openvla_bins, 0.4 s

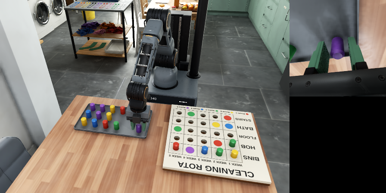R -26 130 1006, 1 81 59, 98 10 -15, 38. Base. Camera 1665, -1 -81 -59

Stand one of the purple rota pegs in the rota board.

128 128 128 128 128 128 0 128 128 128
